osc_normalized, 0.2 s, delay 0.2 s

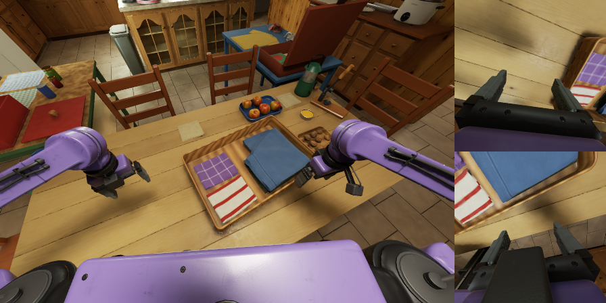R 316 -303 215, 0 0 -100, 22 -98 0, 94. L 330 298 215, 0 0 -100, 48 -87 0, 94. Base. Camera 121 -5 685, 57 -4 -82, -6 -100 0

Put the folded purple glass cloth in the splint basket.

done
